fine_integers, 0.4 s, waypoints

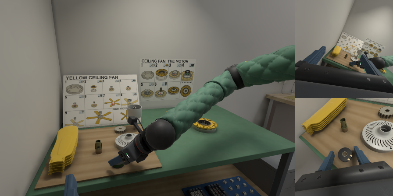R 690 0 42, 73 20 -66, 27 -96 0, 62. L 508 285 213, 91 -41 8, -42 -89 20, 110. Base. Camera 277 292 416, 66 -69 -29, -72 -69 3
69019,-26,4177,-27337,-3752,-12479,6197,50820,28493,21309,18617,-2122,19269,11000,0,0,0

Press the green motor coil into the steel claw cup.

69162,113,2977,-27324,-3758,-12494,6197,50777,28463,21324,18703,-2049,19328,11000,-24,4,3
